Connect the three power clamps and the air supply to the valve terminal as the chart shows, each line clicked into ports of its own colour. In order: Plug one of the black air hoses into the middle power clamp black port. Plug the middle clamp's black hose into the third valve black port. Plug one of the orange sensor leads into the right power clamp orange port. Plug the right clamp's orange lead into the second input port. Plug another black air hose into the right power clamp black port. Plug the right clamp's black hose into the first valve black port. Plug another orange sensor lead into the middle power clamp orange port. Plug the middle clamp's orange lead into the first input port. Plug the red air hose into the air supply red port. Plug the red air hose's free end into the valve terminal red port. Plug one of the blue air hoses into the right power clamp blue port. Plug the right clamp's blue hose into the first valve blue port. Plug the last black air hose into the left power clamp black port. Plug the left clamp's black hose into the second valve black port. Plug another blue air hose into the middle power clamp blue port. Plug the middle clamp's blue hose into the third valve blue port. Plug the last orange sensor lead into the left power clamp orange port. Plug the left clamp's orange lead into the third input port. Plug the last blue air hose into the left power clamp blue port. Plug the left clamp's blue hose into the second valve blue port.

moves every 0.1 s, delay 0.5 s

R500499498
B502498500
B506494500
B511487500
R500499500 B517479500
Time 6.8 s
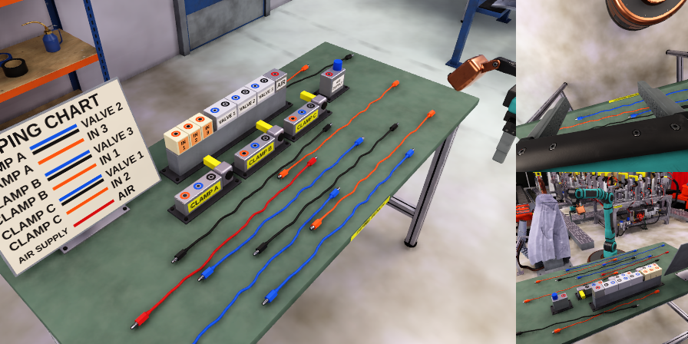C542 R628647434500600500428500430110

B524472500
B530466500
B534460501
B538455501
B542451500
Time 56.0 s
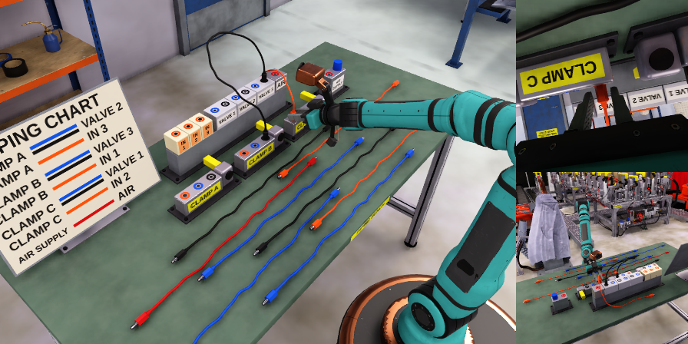C542 R525707549432542560434500425028

R525464476497500497500
R523462475496500495500
R519464475495500494500
R515467477494500493500
R507468476493500492500
R497468474491500490500
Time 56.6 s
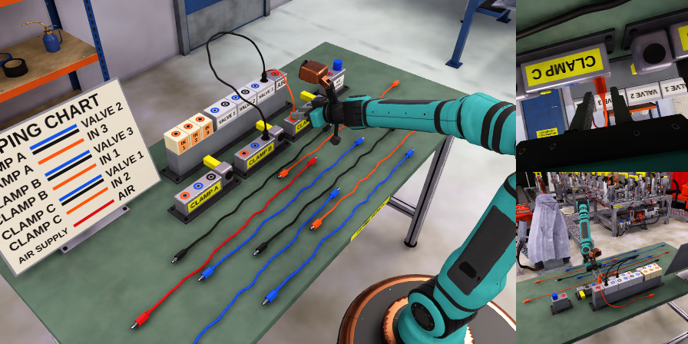C542 R529702545432544559434500425028

R487467472490501489500
R475467470489501487500
R464467468488502486500
R454468467488503486500
R448469467488504486500
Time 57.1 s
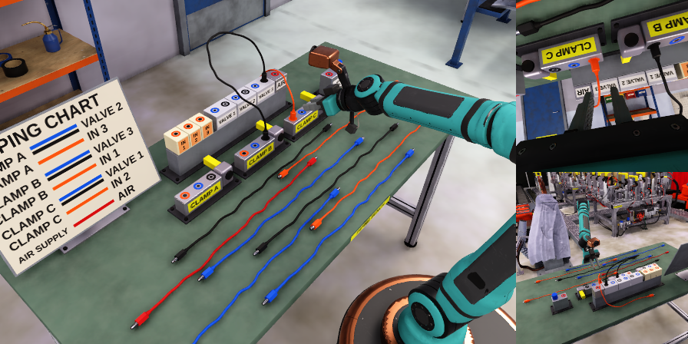C542 R535688535436554555434500424028

R445470467488506487500
R444471468487509488500
R442473470486511488500
R440476472486513488500
R437480476485514489500
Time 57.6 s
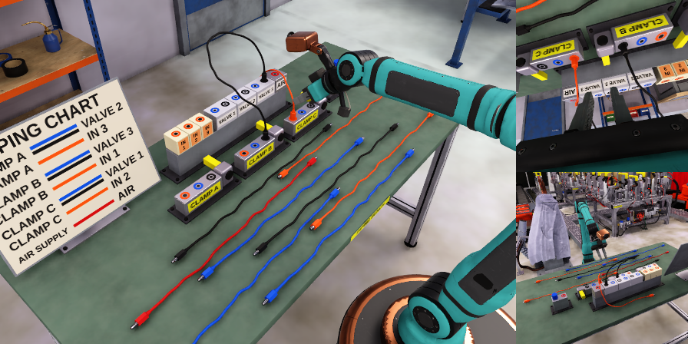C542 R522675523449573546433500426028

R435483480485514489500
R433487484484515490500
R432489487484514490500
R431492490484515491500
R430494493483515491500
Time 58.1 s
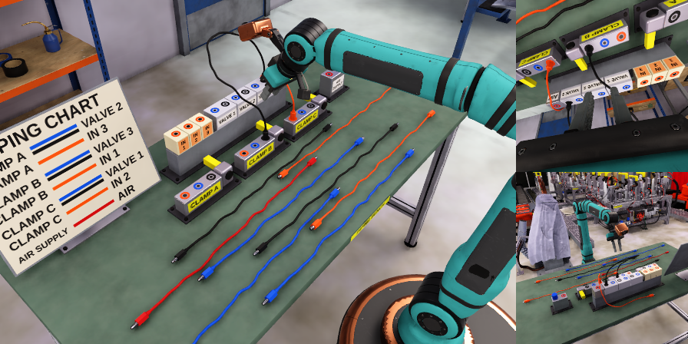C542 R499664511469588537423500436028

R430498500482515492500
R431502508481515493540
R435509517481515494540
R439515524481515495530
R445524528481515495500
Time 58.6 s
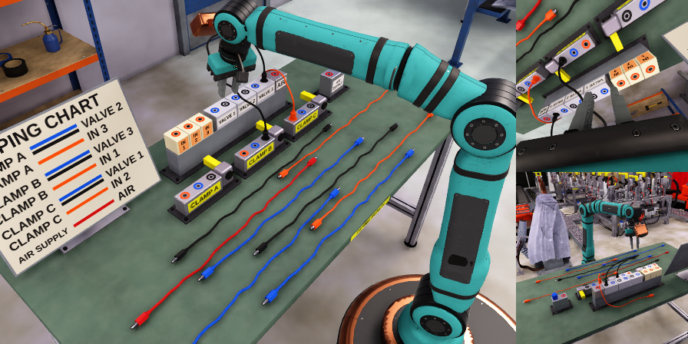C542 R472660505489597522411500453028

R452532528480516496500
R462544525480516497500
R472553520479516498500
R482561515480515499500
R488566511482514500500
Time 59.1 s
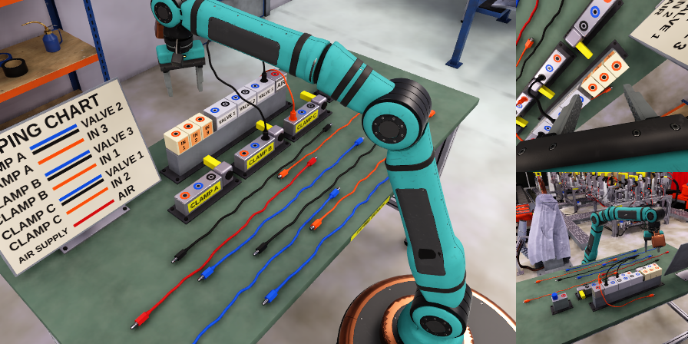C542 R445662509501600498404500474070

R493565508485512500500
R496559506488510500500
R498546504491507501500
R499532503494505501500
R500518501
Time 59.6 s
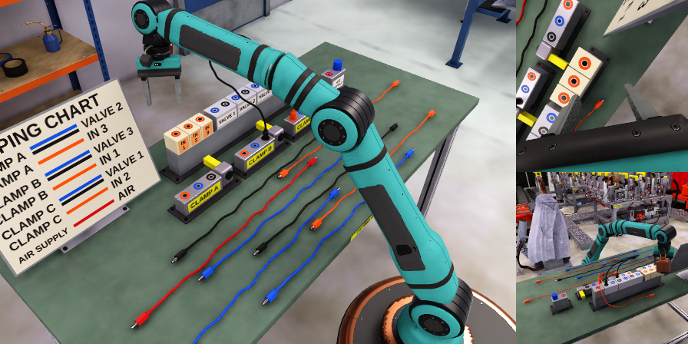C542 R431682518502596471400500495070

hold
hold
hold
hold
hold
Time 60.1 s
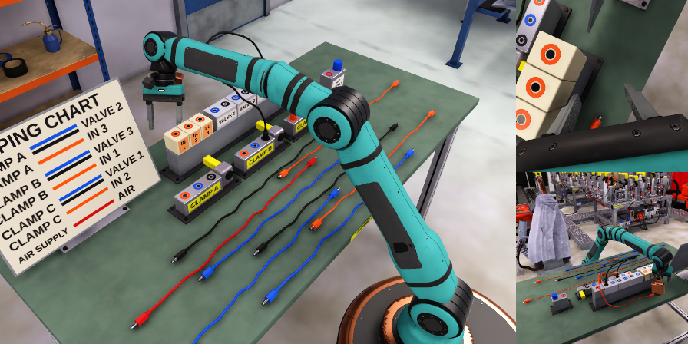C542 R429703520497590457400500507070

hold
R502498501
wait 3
R504499503500503500485
R506500507500506500500
R509502513500512500500
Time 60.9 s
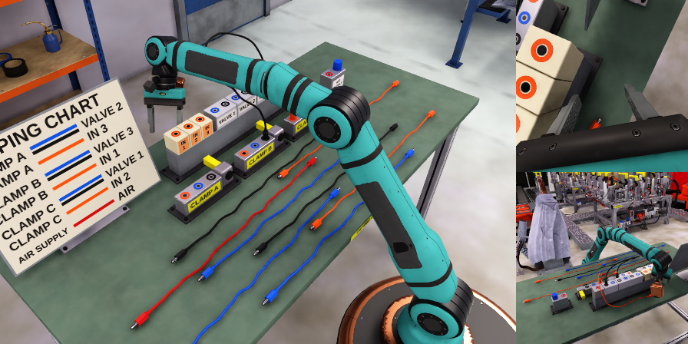C542 R429704520497590456400500508070

R512503518500517500500
R514505522500521500500
R516505524500523500500
R517505526500524500500
R516506526500524500500
R515507524500523500500
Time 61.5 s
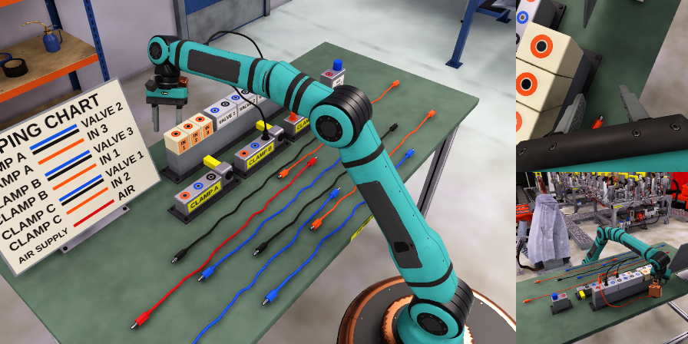C542 R430705523493590457401500515055

R514510521501520500500
R510513516501515500500
R507513511501510500500
R504509506
hold
